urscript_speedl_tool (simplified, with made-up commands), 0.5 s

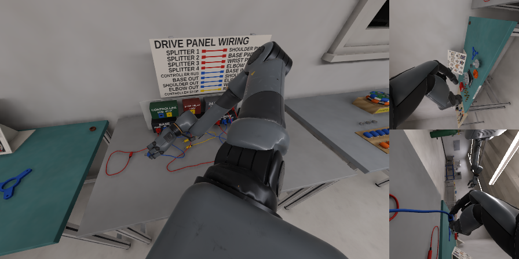R -192 480 343, -77 64 -3, -22 -31 -92, 0, tips 13 35 123, 25 59 125, 6 45 63, -14 43 57. L -597 312 -205, -77 64 -5, 21 18 -96, 15, tips 17 -24 123, 25 -69 125, 6 -44 75, -13 -40 66. Base. Head -62 44. Camera 598, 0 70 72, 100 0 0

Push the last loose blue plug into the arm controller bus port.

right: speedl(in_tool([-0.054, -0.102, -0.046, 0.84, -0.37, 0.81]), a=5)
right: rq_move(255)
right: set_thumb([0.000, 0.000, 0.000])
right: set_index([0.000, 0.000, 0.000])
right: set_middle([0.000, 0.000, 0.000])
right: set_ring([0.000, 0.000, 0.000])
left: speedl(in_tool([0.000, 0.000, 0.000, 0.00, 0.00, 0.00]), a=5)
left: rq_move(214)
left: set_thumb([0.000, 0.000, 0.000])
left: set_index([0.000, 0.000, 0.000])
left: set_middle([0.000, 0.000, 0.000])
left: set_ring([0.000, 0.000, 0.000])
set_base([0.000, 0.000, 0.002])
set_head([0.00, 0.00])
